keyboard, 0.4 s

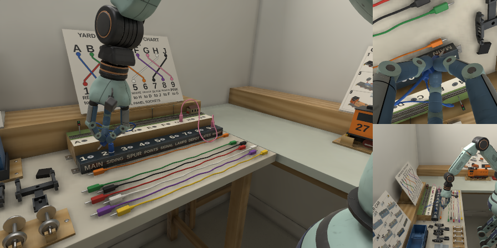R -192 211 495, -21 98 3, -95 -21 21, 5, tips 0 -12 145, 5 3 145, -12 8 146. Base. Camera 326, 1 33 94, 100 -4 0

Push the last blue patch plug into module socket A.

> d1 f1 s1 x5
